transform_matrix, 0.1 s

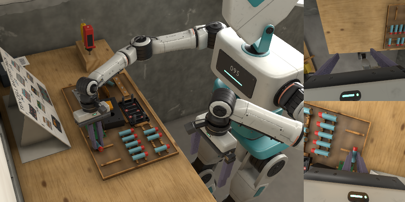R 624 -169 35, 0 23 -97, 100 4 1, 17. L 441 251 261, 0 0 -100, 0 -100 0, 128. Base. Camera 975 753 1154, -40 -62 -67, -86 50 5
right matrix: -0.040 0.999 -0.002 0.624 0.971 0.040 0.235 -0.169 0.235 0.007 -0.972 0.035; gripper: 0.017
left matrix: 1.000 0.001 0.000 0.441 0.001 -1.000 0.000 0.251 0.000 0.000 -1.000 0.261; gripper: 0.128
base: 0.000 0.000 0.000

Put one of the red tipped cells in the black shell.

right matrix: -0.040 0.999 -0.001 0.623 0.971 0.039 0.236 -0.169 0.235 0.008 -0.972 0.049; gripper: 0.012
